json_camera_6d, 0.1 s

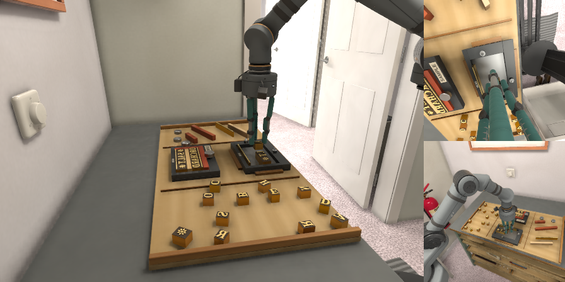R 140 -8 841, 2 93 36, 77 -25 58, 31. Base. Camera 1182, -3 -93 -37
{"arm": {"position": [0.140, -0.008, 0.841], "rotation": [-0.633, -0.267, 0.726, 0.774, -0.246, 0.584], "gripper": 0.031}, "base": [0.000, 0.000, 0.000]}

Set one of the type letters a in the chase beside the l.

{"arm": {"position": [0.141, 0.002, 0.845], "rotation": [-0.633, -0.267, 0.726, 0.774, -0.245, 0.584], "gripper": 0.027}, "base": [0.000, 0.000, 0.000]}
